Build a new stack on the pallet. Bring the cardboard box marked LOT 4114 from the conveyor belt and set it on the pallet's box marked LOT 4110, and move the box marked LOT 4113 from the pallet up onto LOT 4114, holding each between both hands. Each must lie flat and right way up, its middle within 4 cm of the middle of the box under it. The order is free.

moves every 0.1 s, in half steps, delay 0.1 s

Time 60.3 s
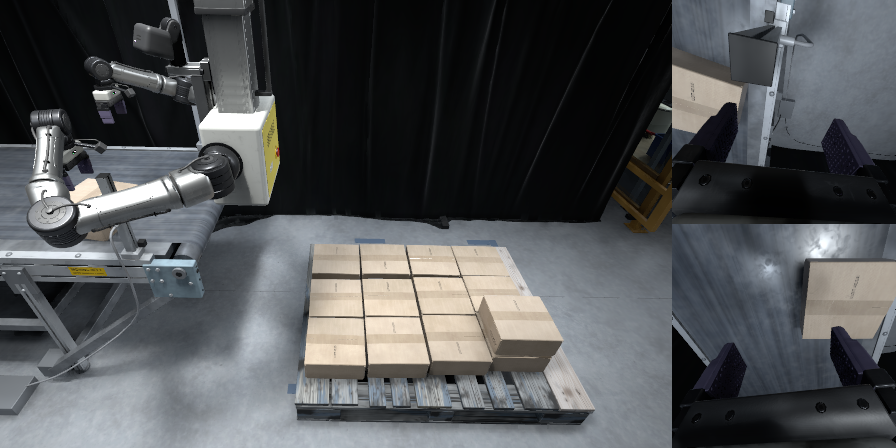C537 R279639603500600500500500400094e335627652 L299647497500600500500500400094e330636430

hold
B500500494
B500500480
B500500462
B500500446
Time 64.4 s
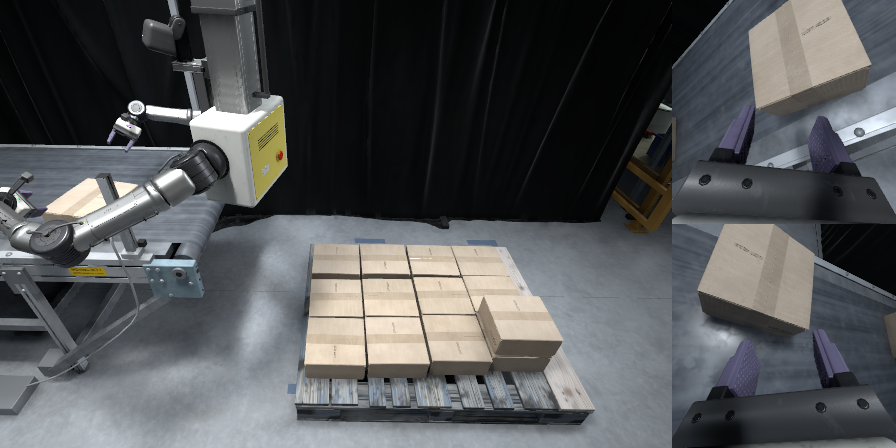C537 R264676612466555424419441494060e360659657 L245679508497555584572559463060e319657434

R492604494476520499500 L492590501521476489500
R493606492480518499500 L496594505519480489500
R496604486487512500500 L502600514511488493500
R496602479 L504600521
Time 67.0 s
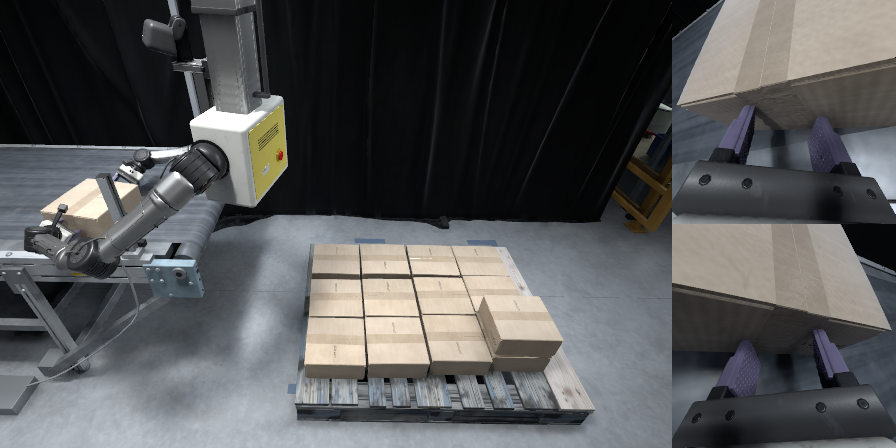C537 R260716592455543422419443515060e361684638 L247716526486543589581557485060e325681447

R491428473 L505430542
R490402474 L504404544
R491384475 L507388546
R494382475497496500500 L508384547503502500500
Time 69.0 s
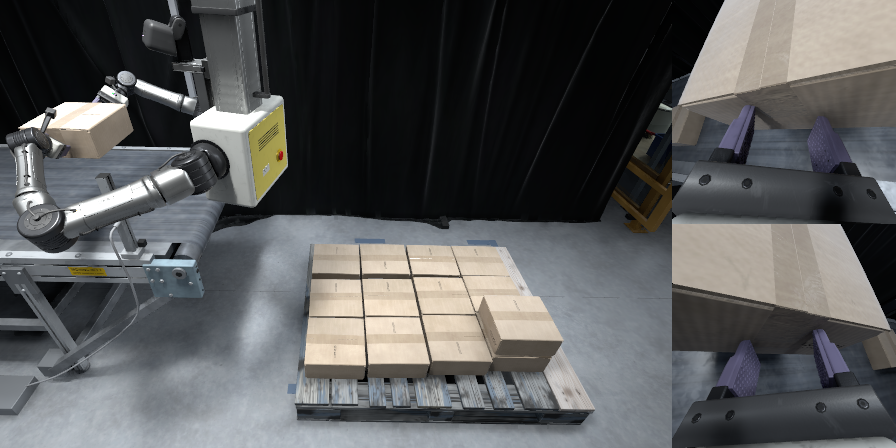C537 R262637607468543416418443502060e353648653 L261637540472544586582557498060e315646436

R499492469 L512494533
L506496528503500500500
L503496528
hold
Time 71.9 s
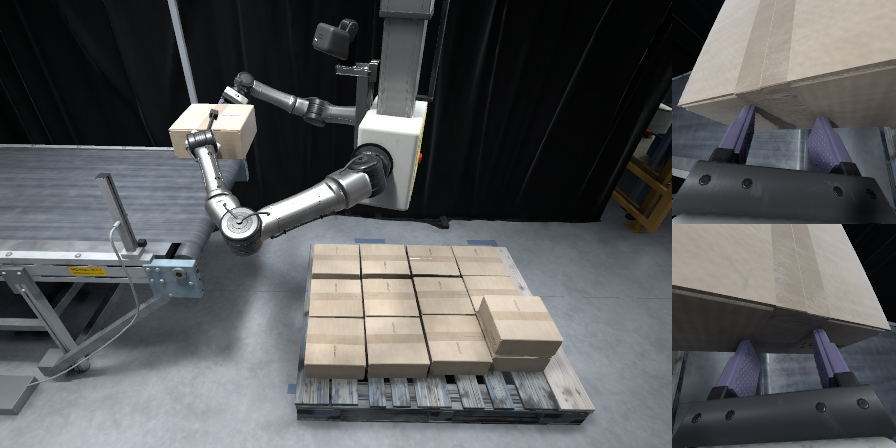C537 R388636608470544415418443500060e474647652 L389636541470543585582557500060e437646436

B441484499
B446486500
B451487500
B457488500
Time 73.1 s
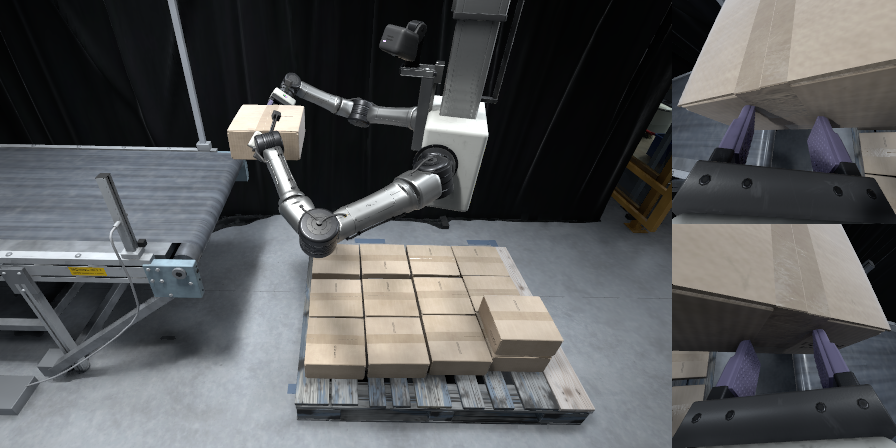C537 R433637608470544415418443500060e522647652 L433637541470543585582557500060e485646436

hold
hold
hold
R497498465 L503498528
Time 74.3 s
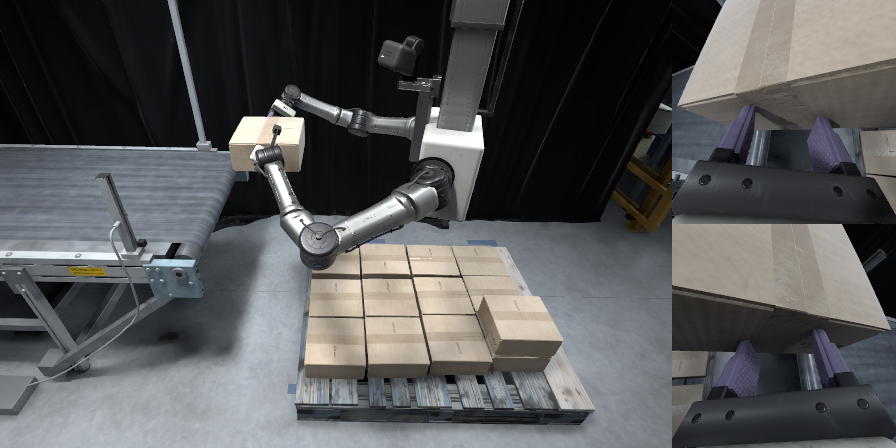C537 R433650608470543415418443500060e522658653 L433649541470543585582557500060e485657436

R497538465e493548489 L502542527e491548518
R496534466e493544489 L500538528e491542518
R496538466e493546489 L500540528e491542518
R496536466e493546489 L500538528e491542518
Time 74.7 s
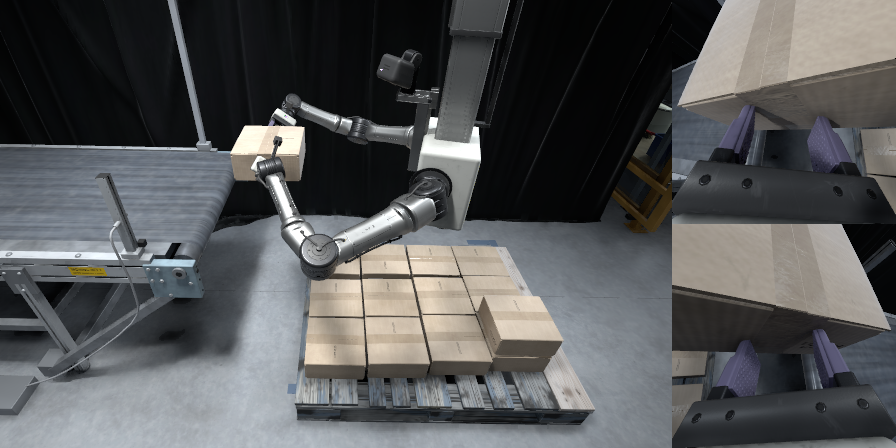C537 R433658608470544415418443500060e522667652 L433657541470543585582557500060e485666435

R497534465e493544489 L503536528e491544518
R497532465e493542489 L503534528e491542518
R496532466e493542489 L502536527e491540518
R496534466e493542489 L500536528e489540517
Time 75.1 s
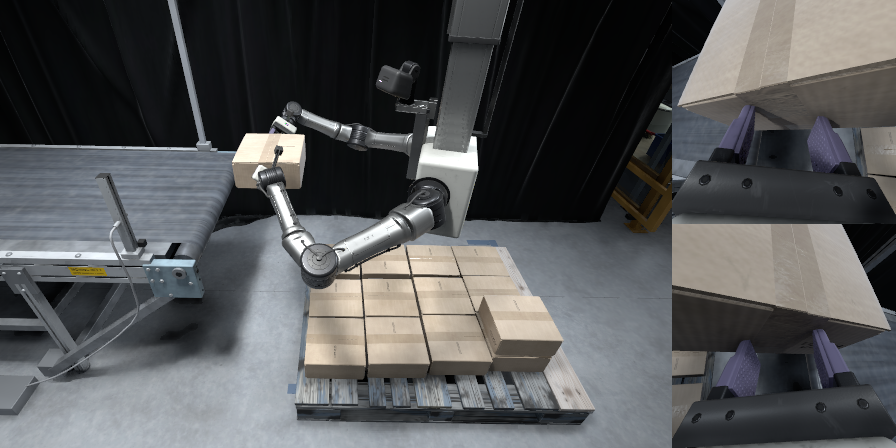C537 R433666608470544415418443500060e522676652 L433666541470543585582557500060e485674436

R496536466e493544489 L502536527e491542518
R497532465e493542489 L502532527e491540518
R497528465e493538489 L502532527e489538517
R496532466e493542489 L500534528e489540517
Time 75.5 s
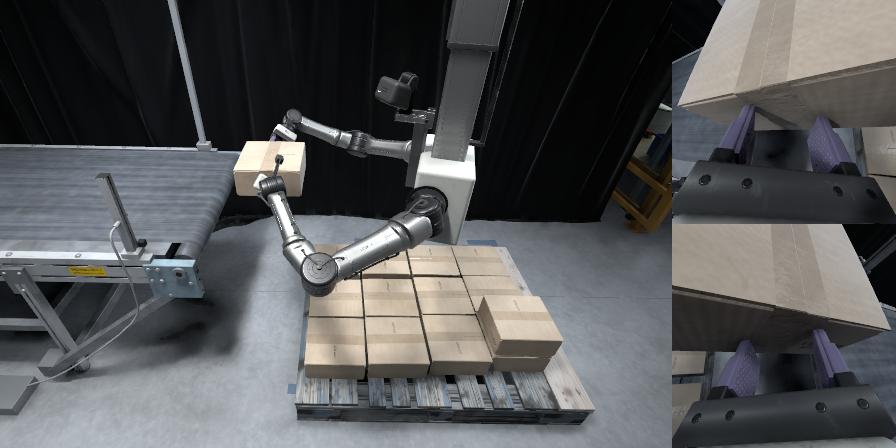C537 R433675608470543415418443500060e522684652 L433675541470543585582557500060e485682435

R496536466e491546488 L500538528e491544518
R496534466e491544488 L502536527e491542518
R497532465e493542489 L502534527e491542518
R496534466e493542489 L502536527e489542517
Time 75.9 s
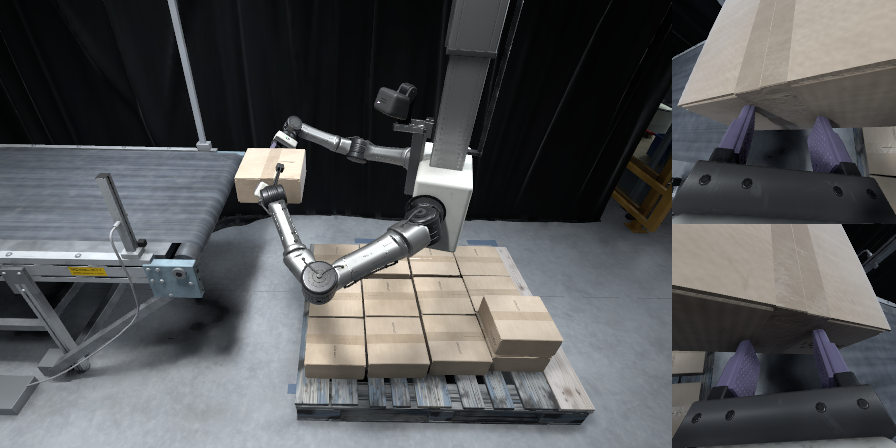C537 R433683608470544415418443500060e522692652 L433683541470543585582557500060e485690436

R496530466e492542491 L500532528e488540519
R496522466e490536490 L500524528e488536519
R496510466 L502512527e489522517
L503502528e490512520
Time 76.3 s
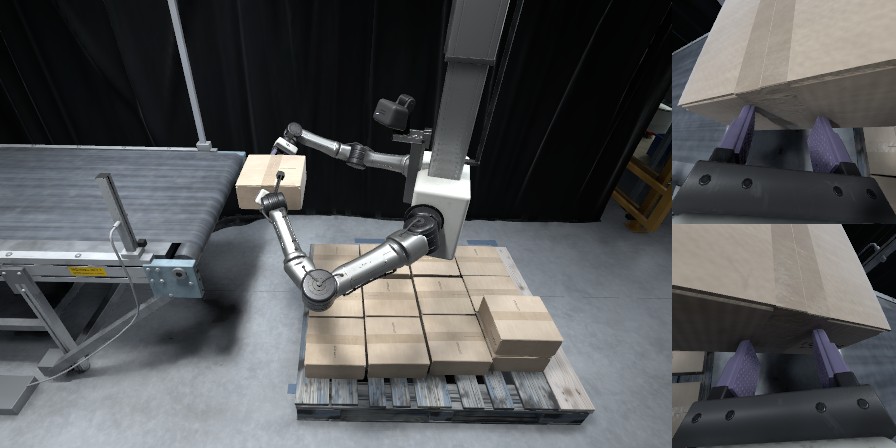C537 R433690608470543415418443500060e522700652 L433690541470543585582557500060e485698436

Le491502518
hold
hold
R497498465 L502498527502502501500
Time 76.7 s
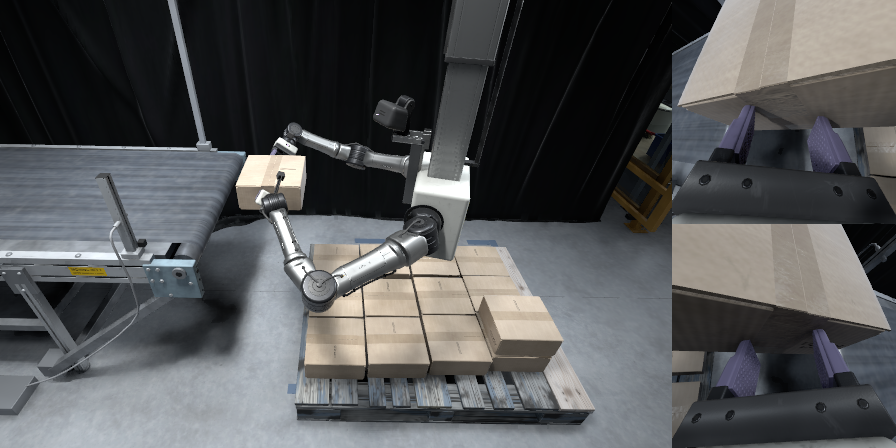C537 R433690608470544415418443500060e522700652 L433690541470543585582557500060e485699436

hold
R497500462 L501502524
R498514455 L502516517
R498534445 L505534507
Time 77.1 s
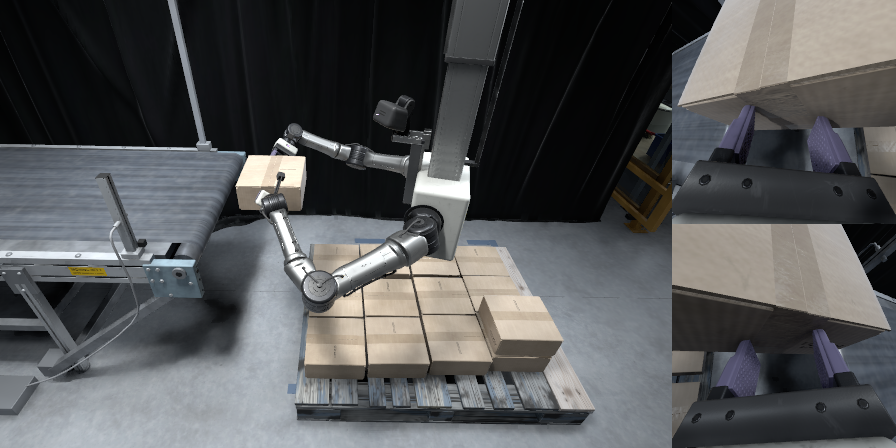C537 R433690608470543415418443500060e522701653 L433690540470543585582557500060e485699435

R504554434 L509554495
R511564425 L514566488
R516570421 L520574485
R520570424 L524572486
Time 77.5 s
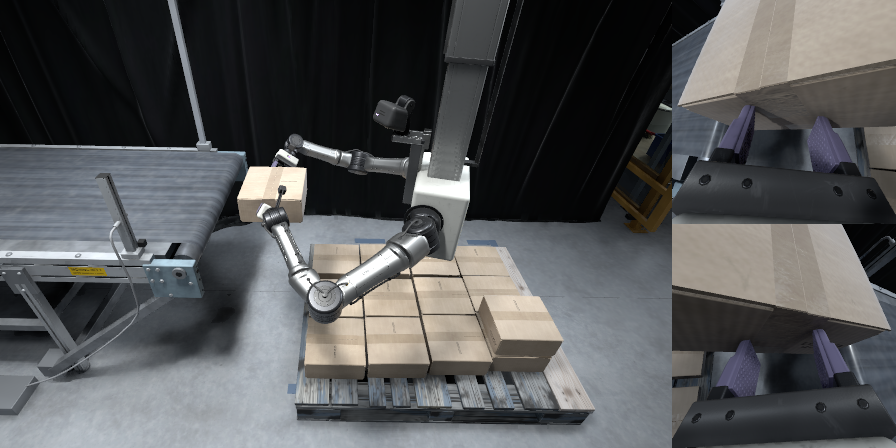C537 R434702601469544415418443500060e524708652 L434702534470543585582557500060e490704430

R524570425 L528572487
R527572424 L531572486
R532572424 L535572484
R536572422e523550493 L540572485503504500500
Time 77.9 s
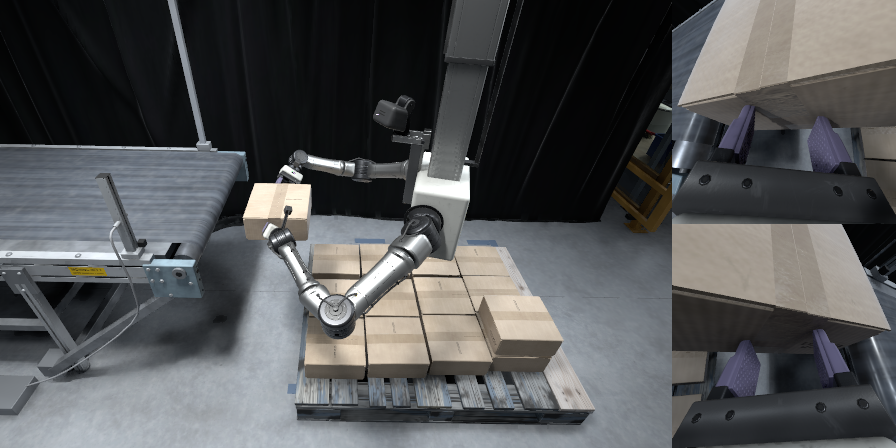C537 R439715594469544415418443500060e529719652 L439715527470543585582557500060e499708421

R541570423 L542572485
R544570422 L545574485e534508473
R545570424 L548572484
R548570423 L551572484
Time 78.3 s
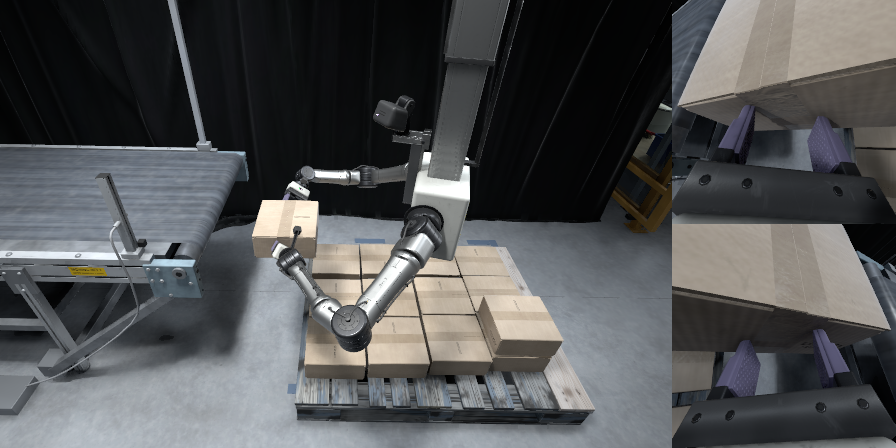C537 R448733584469544415418443500060e535728653 L448733517470543585582557500060e509710412

R551570423 L551572484
R552570424 L552572485
R552572424 L552572485
R554572423 L554572484
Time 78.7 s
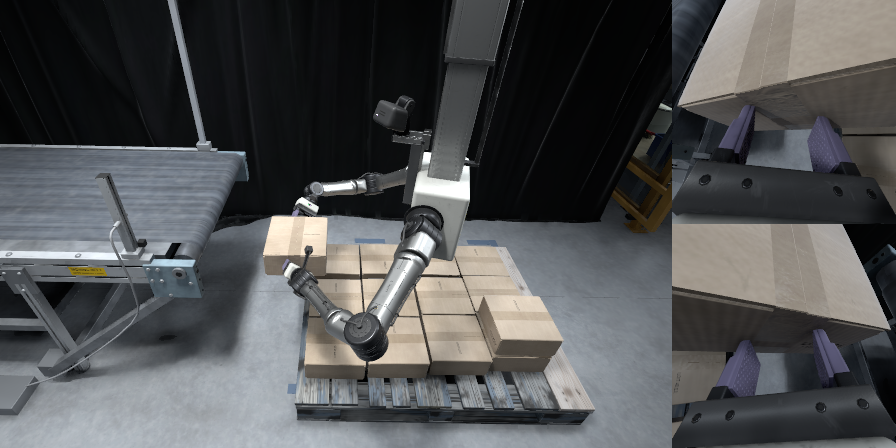C537 R458748576469544415418443500060e543738653 L459748508470543585582557500060e518709405

R555570421 L554574484
R556570422496498499500 L555574482
R556570422e525542474 L555574482
R555570421e524540470 L555574482
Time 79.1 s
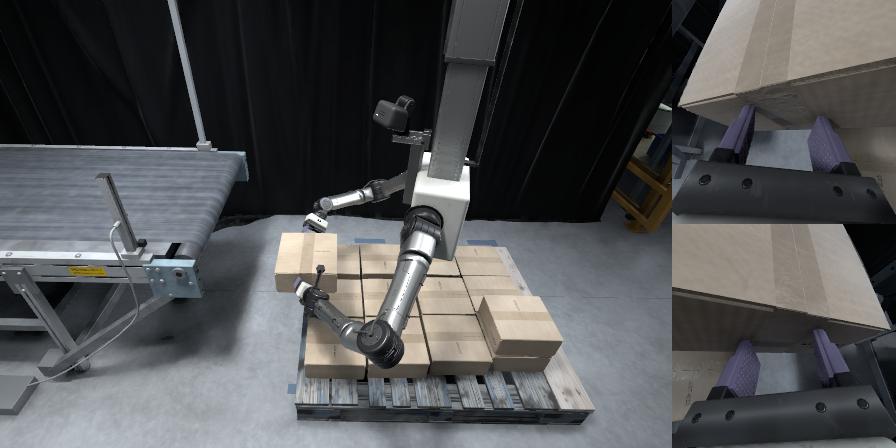C537 R469763567469544416418443500060e551746651 L469763500470543585582557500060e528711401

R552570421e524542466 L554576484
R552570421e524542460 L552574482
R550570420 L552574482
R550570420 L550574481
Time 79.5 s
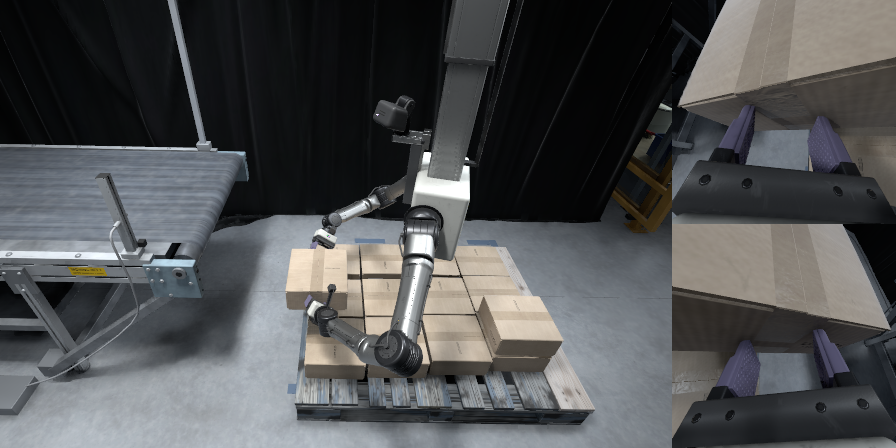C537 R480779559469544415418443500060e558753648 L480778492470543585582557500060e540718399

R546570422 L548574482
R544570422 L545572485
R538570423 L540572485
R535568423 L535572484
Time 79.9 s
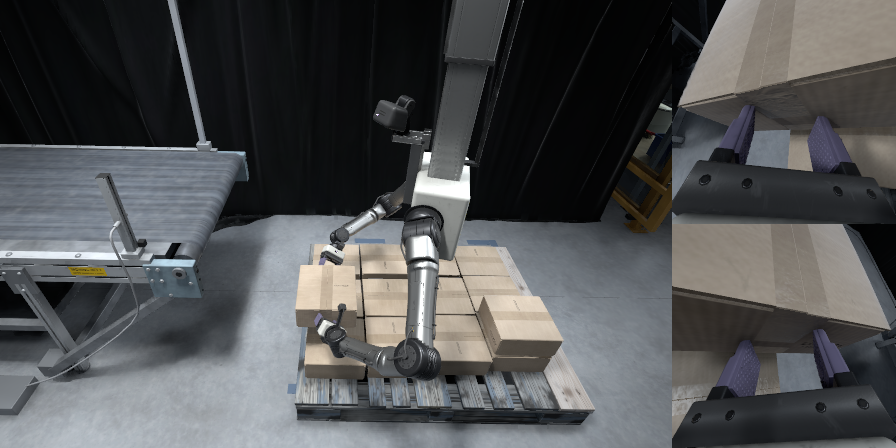C537 R489794550469544415418443500060e564760642 L489794483470543585582557500060e554727400

R531566422 L532572485
R528566423 L530570485e529546528
R524568422 L524572486
R518566425 L518570486
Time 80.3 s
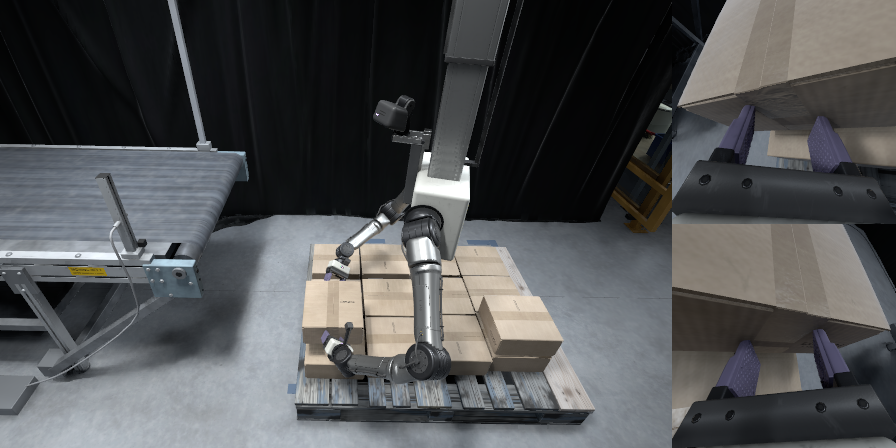C537 R495809541470544415418443500060e568766633 L495809474470543585582557500060e564736404

R512554430e498524435 L512560491
R507542437e495518442 L506548499
R502528446e492514448 L501534508
R500518452e496510453 L499524514
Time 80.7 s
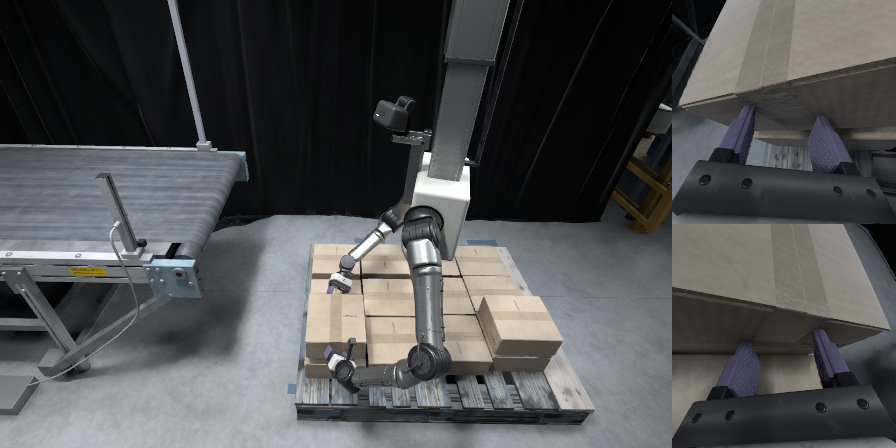C537 R497820535470544415418443500060e569770623 L498820468470543585582557500060e567743410

R499510456e494508462 L498516519
R499504459e494506469 L498510522
Re493504477 L499502524
L499498527
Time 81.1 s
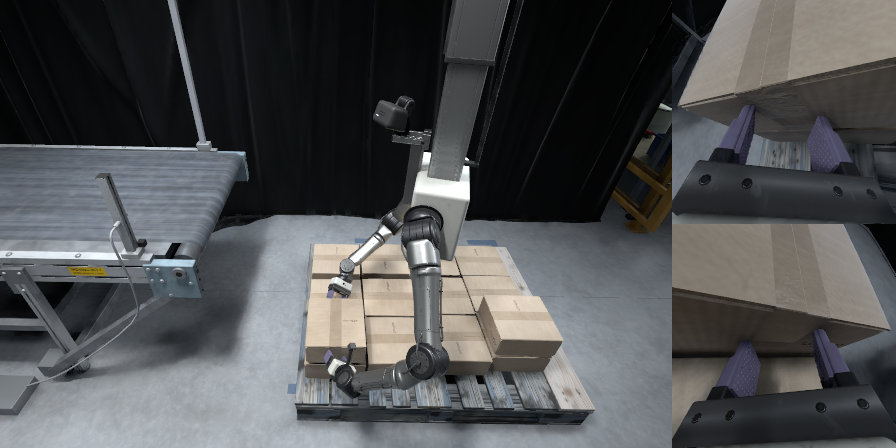C537 R497825533469544415418443500060e569772619 L498824465470543585582557500060e567746412

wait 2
R499492466 L499498527
R500496464 L499502527
R500500464 L499506527
R500502467 L499508527
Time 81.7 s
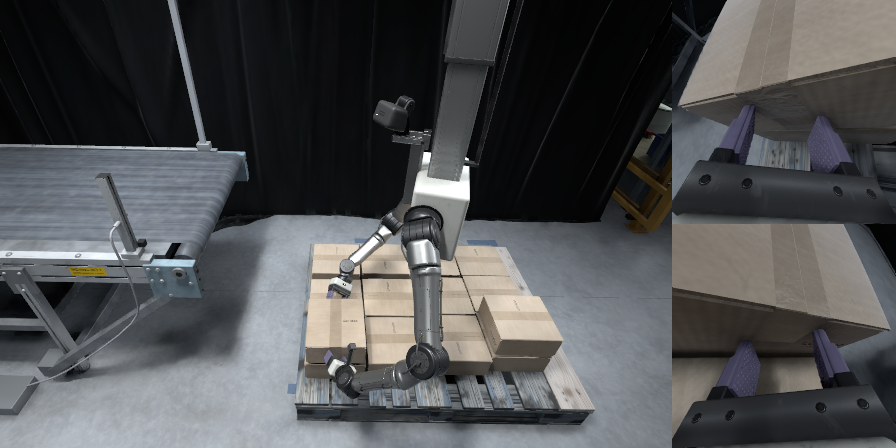C537 R497825533470544415418443500060e569772619 L498825465470543585582557500060e567746412

R500502467 L498510529
R499504466 L498510529
R497500500500500500500 L499498502500500500500
L499494502
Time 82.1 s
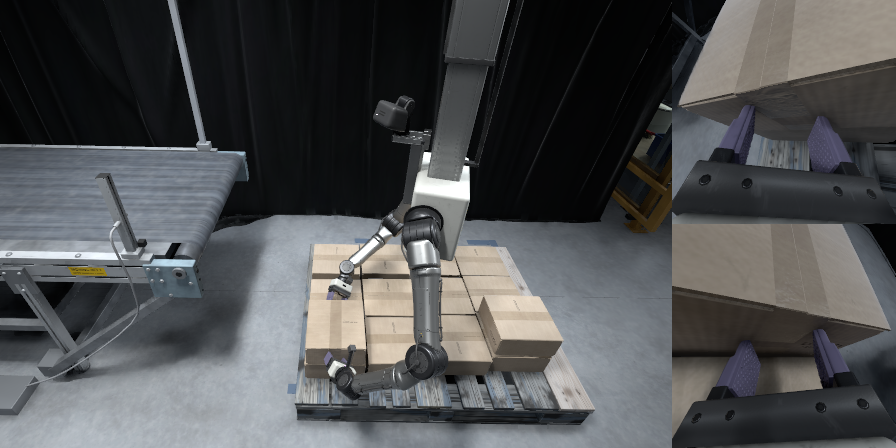C537 R498827532470543415418443500060e570772617 L498827465470543585582557500060e567748414

hold
R500500497
hold
L500500503
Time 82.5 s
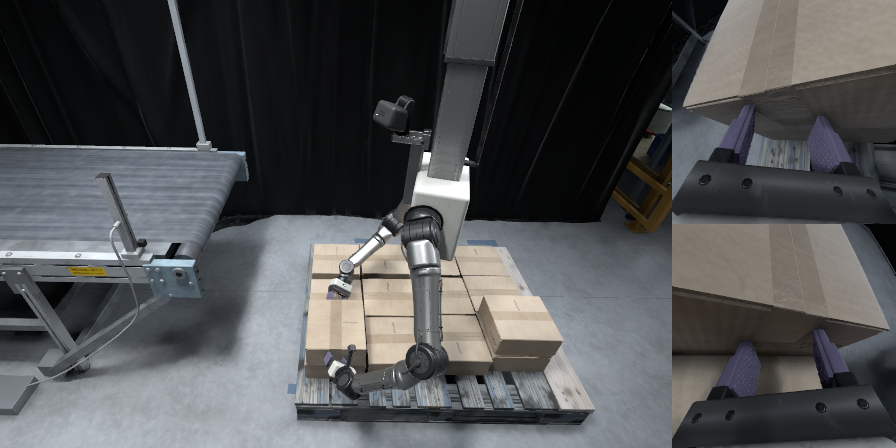C537 R497827533470544415418443500060e570772618 L498826465470543585582557500060e567747413

R500500500 L500500500
R499498514 L501498486
R500492533 L500492467
R500470546 L500470454e510476480
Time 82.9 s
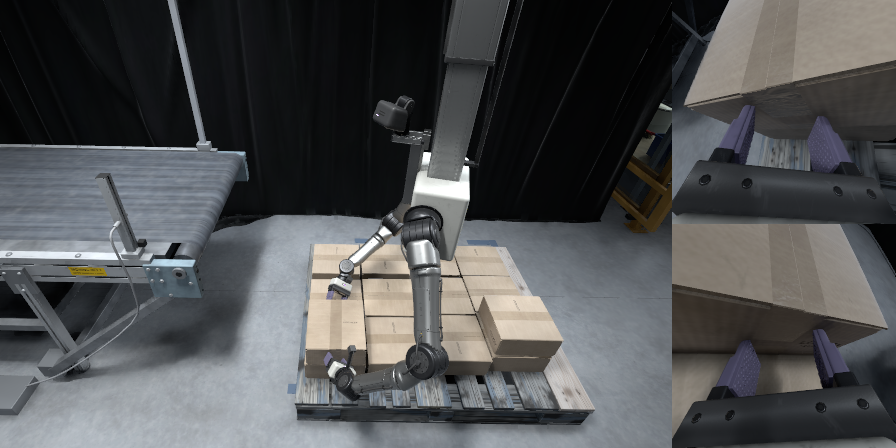C537 R497826535470544415418443500060e570772618 L498826463470543585582557500060e567747413

R501446547 L499446453e518462471
R500428538 L500428464
R497420526 L499420476e523446462
R499416512 L498416486e526450467
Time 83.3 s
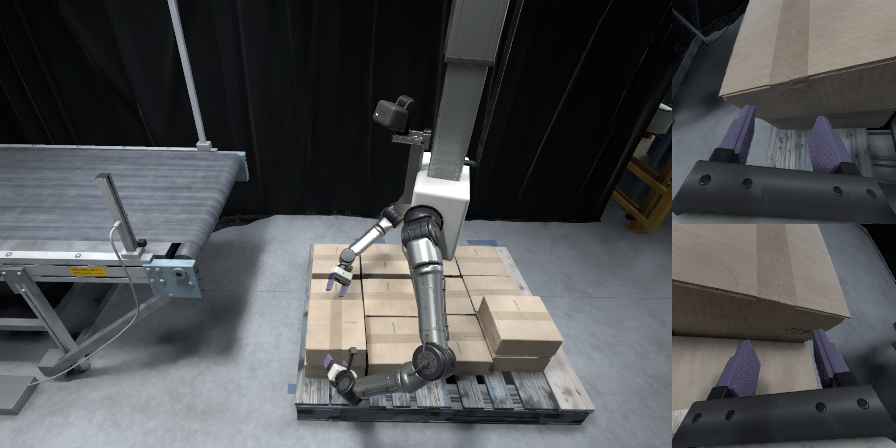C537 R497815543469544416418443500060e571769629 L498814455470544585582557500060e570740407

R499418507 L500418490
R502432504 L501432496
R500450503 L501450498e511470486
R501474498 L500474500e511490496
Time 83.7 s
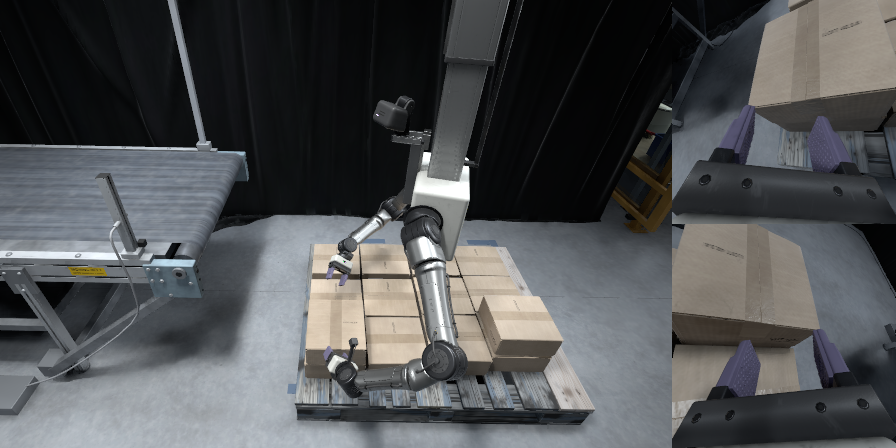C537 R497800545469544415418443500060e570764638 L498799453470544585582557500060e574729401

L500490500
R500500500
hold
hold
B497499501
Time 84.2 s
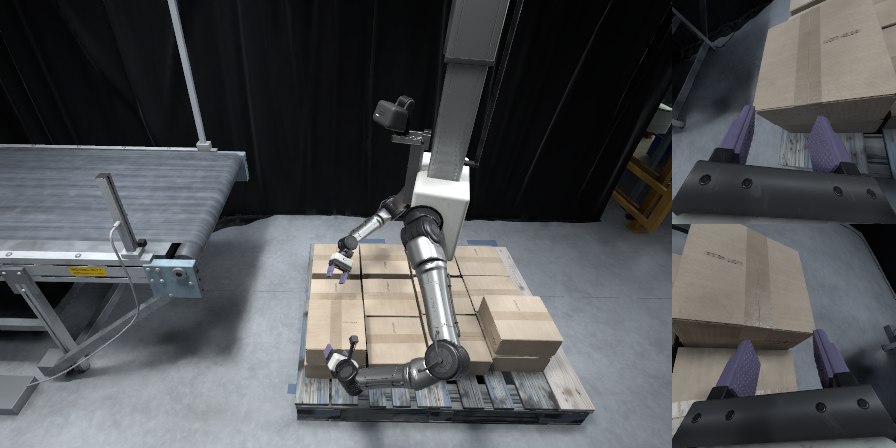C537 R497798545470544415418443500060e570764639 L498797453470543585582557500060e575727400

B492498502
B485496503
B478494504
B472492506
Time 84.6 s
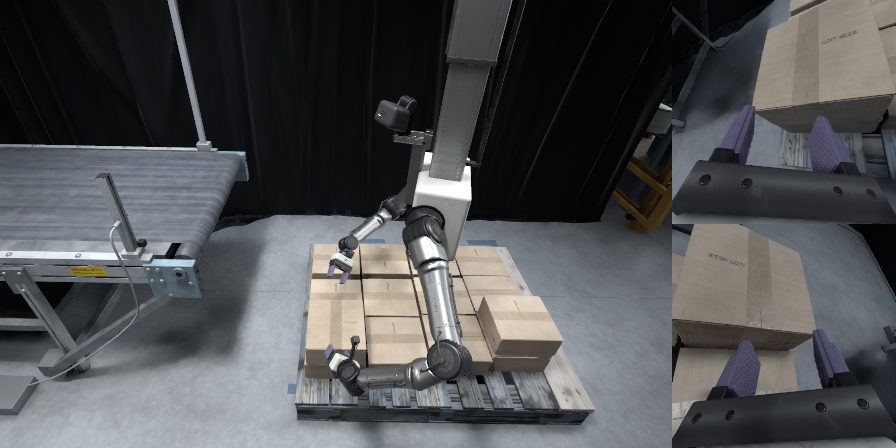C537 R499798544470544415418443500060e572764639 L500797453469543585582557500060e579728400

B466491507
B461490508
B455489510
B450488511
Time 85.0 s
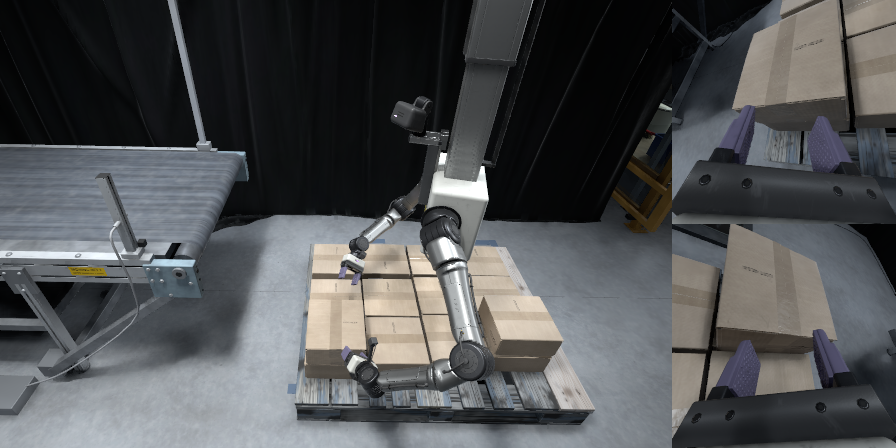C537 R514798543472544415418443498060e584764639 L516797451468543584582557502060e595728400

B445487512
B441486512
B437486513
B433486514
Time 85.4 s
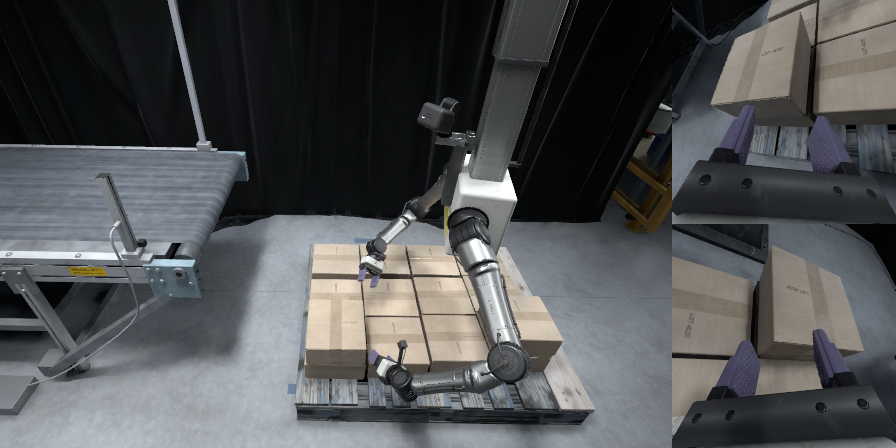C537 R536798539474544414418443495060e603764638 L542797448465543583582557505060e622728400

B430486515
B428486515
B426487516
B424487516
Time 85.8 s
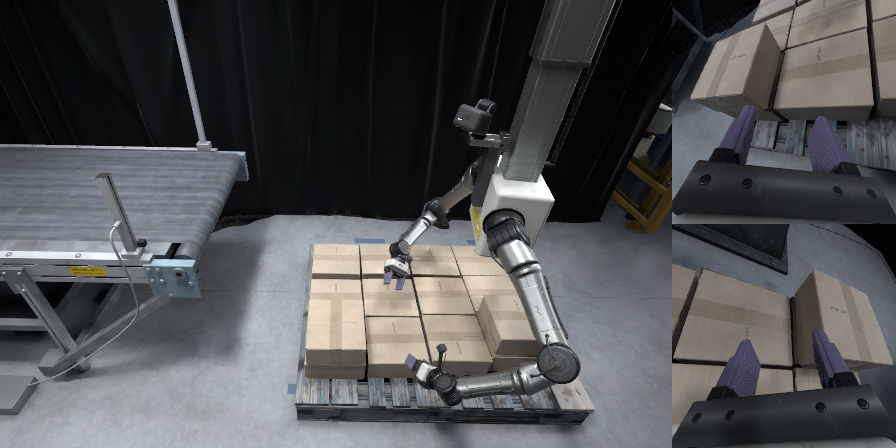C537 R565798535478544413418443492060e628764637 L574797444462543582582557508060e657728399

B423488516
B422489516
B423490516
B424491516
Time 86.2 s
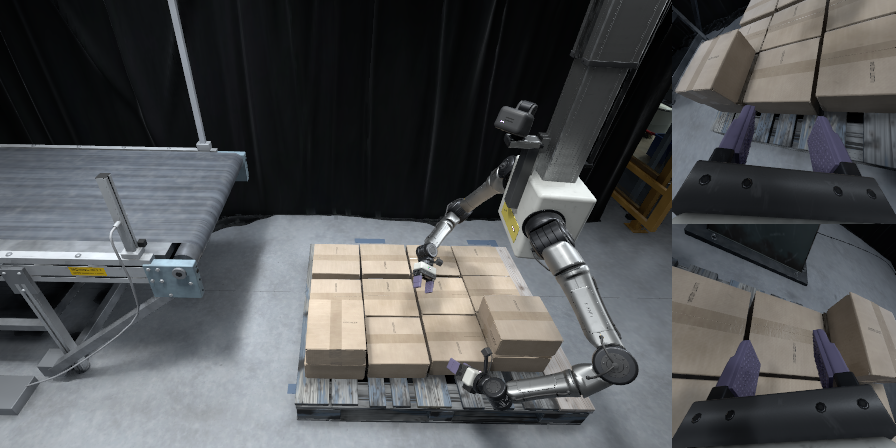C537 R597798531482544412419443488060e655764635 L611797441458543580581557512060e695728399

B426492515
B428493515
L496500502 B430494514
B433495514
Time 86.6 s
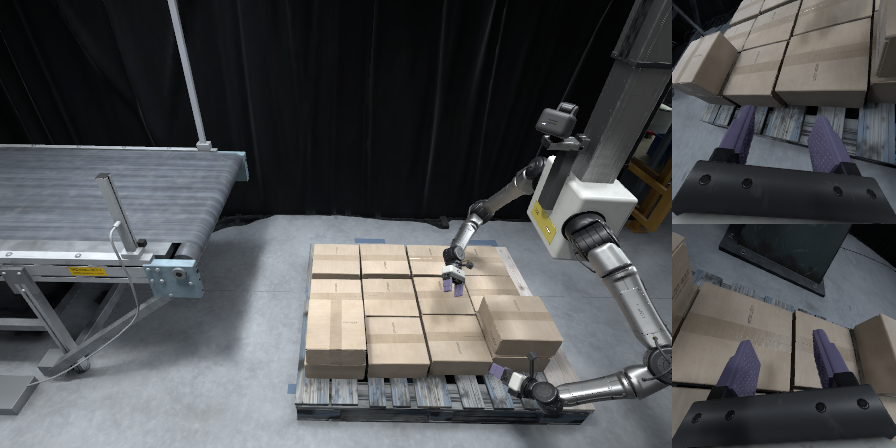C537 R629798527486544411419443485060e682764634 L646797437455543578581557515060e732728400

B437496513
B442496512
B446497511
B451498510
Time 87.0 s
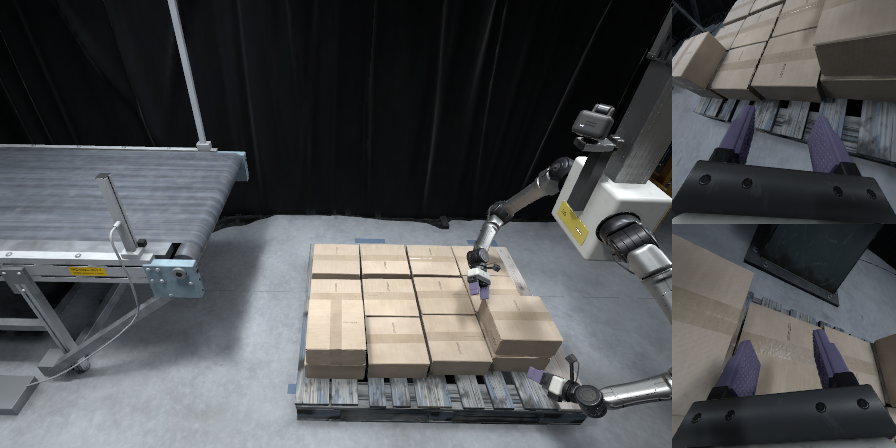C537 R656798523489544411420443482060e705764632 L677797434452543576580557518060e764728400

B457499509
B463499508
B468500507
B474500505
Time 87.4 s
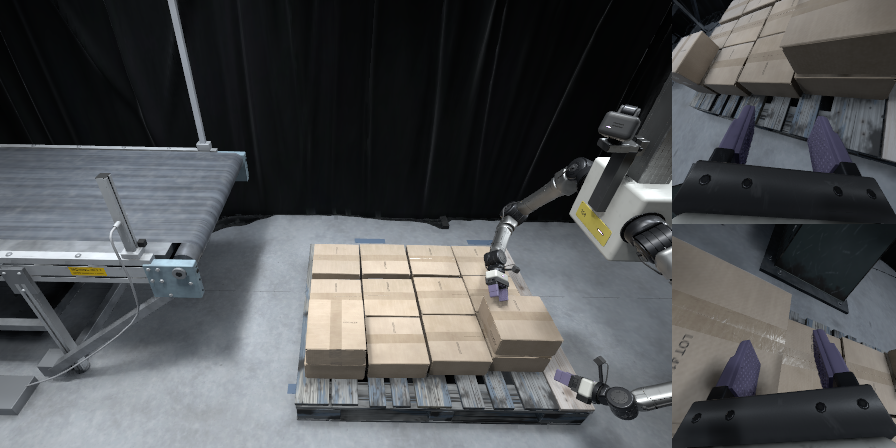C537 R675798521492544410420443480060e720764631 L698797433450543575580557520060e786728401

B481500504
B488500503
B494500501
hold
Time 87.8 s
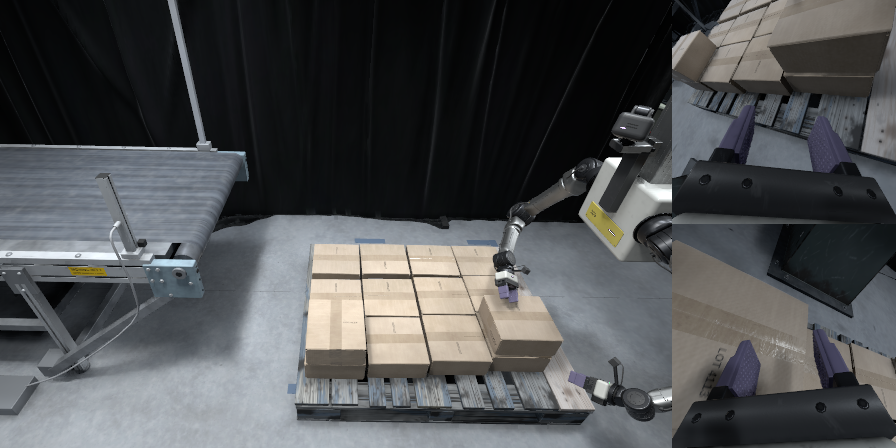C537 R684798520493544410421443479060e728764630 L708797432449543574579557522060e796728401

hold
hold
hold
hold
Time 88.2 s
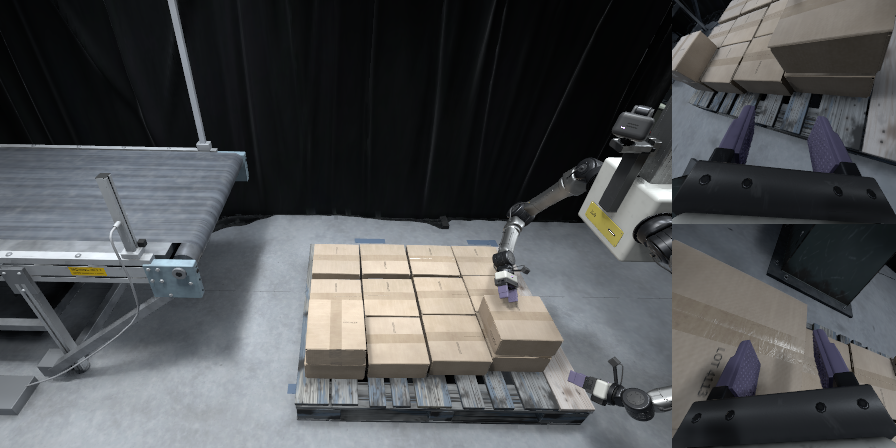C537 R683798520493544410421443479060e728764630 L707797432449543574579557521060e796728401

R510500523500502497500 L496500515500502497500
R517500549501504496500 L486500534501504496500
R527500582501508493500 L474502556501508493500
R535500601502510491500 L471504569502510491500
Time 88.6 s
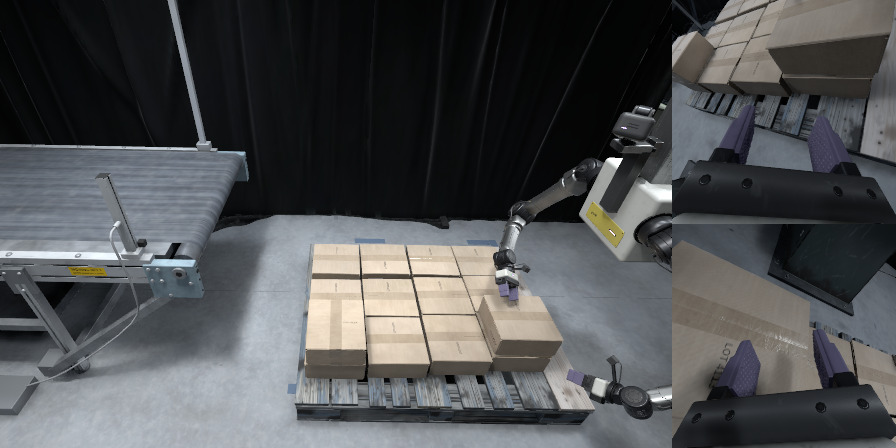C537 R685798524492544410420444480060e731763634 L706797434451544575580556520060e795728400

R537500611501512488500 L470504573501512488500
R537500608501514486500 L473506573501514486500
R538504604501518483500 L473506570502516481500
R534510598502520481500 L474512566503520480500
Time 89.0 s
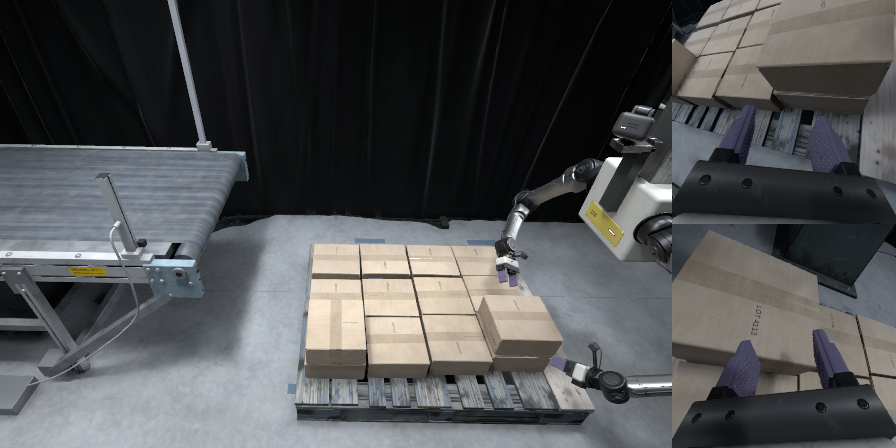C537 R692798546488546412414451486060e742756652 L700798449461547579586549514060e784729398

R526538577502520478500e539468544 L482542552503522480500
R516572548502520481500 L490576538503520480500
R509598512501514488500 L497598526501512486500
R504604485 L501602521
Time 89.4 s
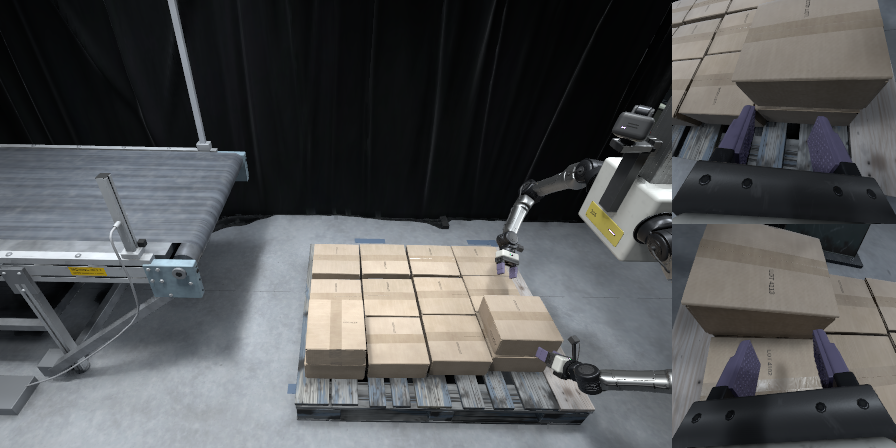C537 R697805562482549415407463499060e751750661 L696806461479549585593536502060e771738401

R502590468500500497500 L504588524
R500568464 L502568530
R500544472 L499544530e486528527
R498526480 L499528524
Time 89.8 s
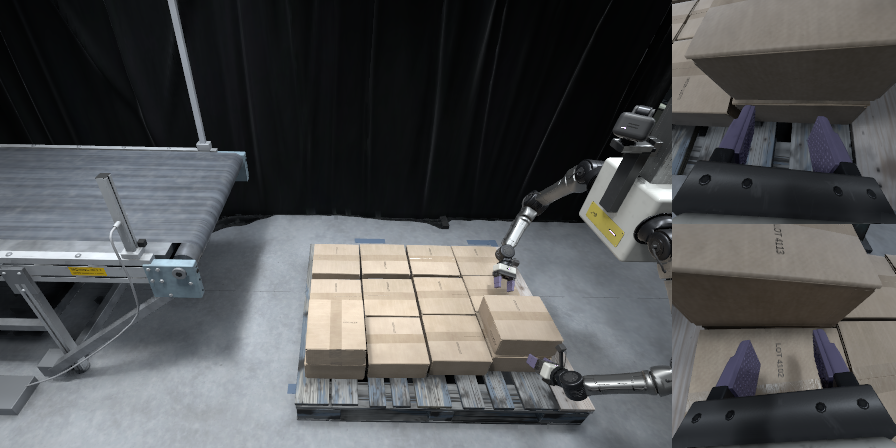C537 R698823557482549415406466501060e753760650 L697824466482549585594533500060e767751412

R497512490 L499512512
R499504494 L500504503500500500500
hold
hold
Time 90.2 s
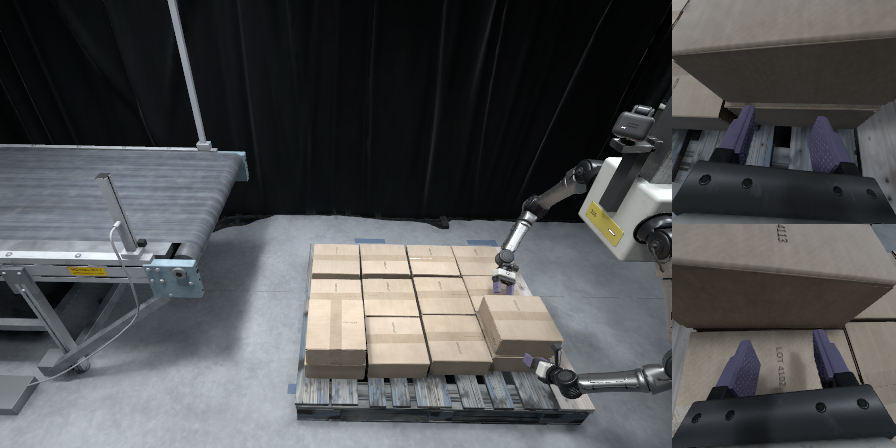C537 R697827555482550415406466501060e753762646 L696828469482550585594534500060e766753414

hold
R499500502
R499500502
R497500500 L498500499
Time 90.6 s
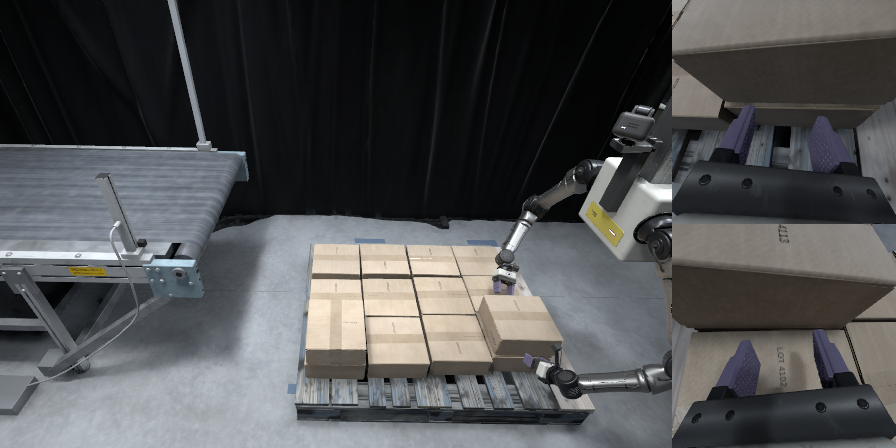C537 R698827555482550415406466500060e753762646 L696828469482549585594534500060e766753414

hold
hold
hold
R501500498 L499500504
R500502484 L501498518
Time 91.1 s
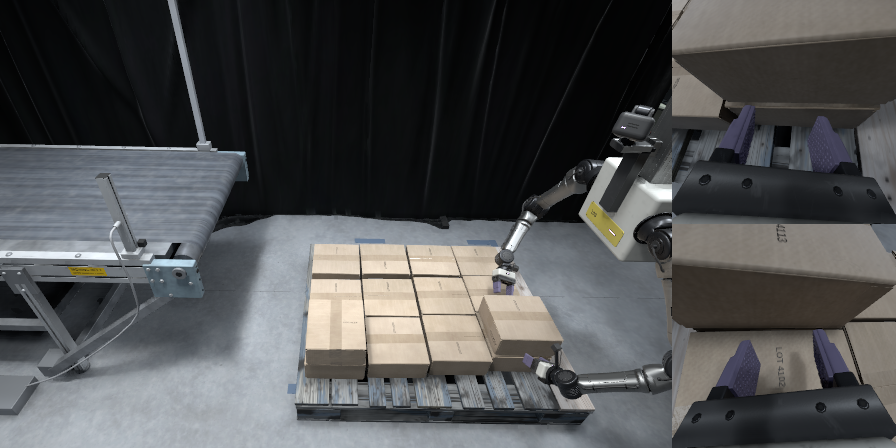C537 R697827555481550415406466501060e753762646 L696828469482550585594533500060e766753414

R499504466 L501496537
R498502458 L501498544
R497502459 L499498540
R498502470 L499498530
